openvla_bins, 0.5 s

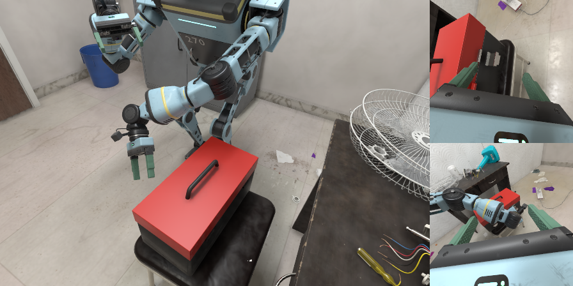R -302 -319 755, 43 83 -35, -88 32 -35, 110. L -240 109 781, 15 98 -10, -67 17 72, 97. Camera 1166, 6 -75 -66

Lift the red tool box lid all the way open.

128 128 128 128 128 128 255 200 106 119 118 147 80 225
